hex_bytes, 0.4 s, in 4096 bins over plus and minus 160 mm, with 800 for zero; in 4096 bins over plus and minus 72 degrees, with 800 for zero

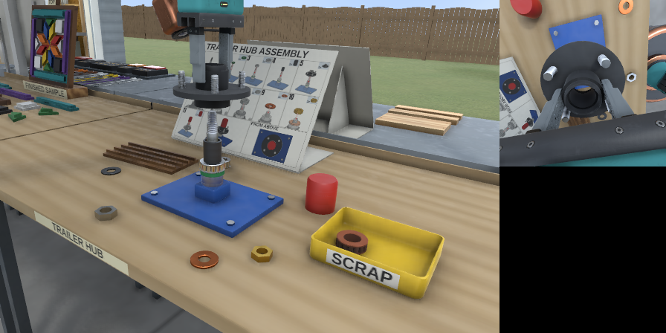R -60 84 654, 0 100 0, -58 0 -82, 56. Base. Camera 325, 1 36 93, 100 -3 0

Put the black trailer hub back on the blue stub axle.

7F680AA7F800800800959800800800
